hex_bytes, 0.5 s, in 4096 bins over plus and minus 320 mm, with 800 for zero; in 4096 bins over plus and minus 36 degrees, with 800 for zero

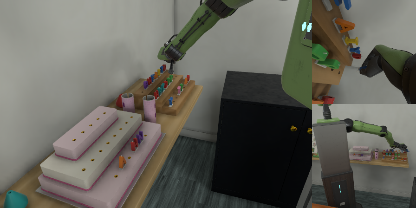R 63 356 1085, 44 56 70, -79 -12 59, 0, tips 15 37 124, 16 57 126, 7 44 65, -10 42 57. Base. Camera 478, -2 48 88, 100 4 0

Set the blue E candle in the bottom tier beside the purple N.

92C62C54284C4CD703FFF800800800800800800800800800800800800800800800
